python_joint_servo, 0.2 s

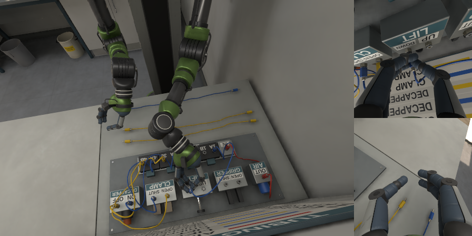R joints -14 -13 129 158 75 -48, 462 -278 126, 25 -73 -64, -77 -55 32, 21, tips 0 -20 145, 12 18 147, -12 19 147. L joints -29 29 65 114 72 122, 747 10 94, 71 0 -70, 28 92 28, 0, tips 0 4 142, 12 2 143, -12 -13 147. Torso joints 629. Base. Camera 813 -20 707, -48 4 -87, 17 98 -5
right.servo_j([-0.243, -0.223, 2.243, 2.753, 1.311, -0.844])
right.gripper.move(0.021)
right.move_thumb(0.000, -0.020, 0.145)
right.move_index(0.012, 0.018, 0.147)
right.move_middle(-0.012, 0.019, 0.147)
left.servo_j([-0.515, 0.510, 1.136, 1.982, 1.256, 2.134])
left.gripper.move(0.000)
left.move_thumb(0.000, 0.004, 0.142)
left.move_index(0.012, 0.002, 0.143)
left.move_middle(-0.012, -0.013, 0.147)
torso.move(0.629)
base.move(0.000, 0.000, 0.000)

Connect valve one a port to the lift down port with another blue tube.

right.servo_j([-0.242, -0.222, 2.243, 2.754, 1.312, -0.845])
right.move_index(0.012, 0.019, 0.147)
right.move_middle(-0.012, 0.018, 0.147)
left.servo_j([-0.514, 0.512, 1.122, 1.983, 1.254, 2.137])
left.move_thumb(0.000, -0.023, 0.123)
left.move_index(0.012, 0.020, 0.131)
left.move_middle(-0.012, 0.017, 0.131)
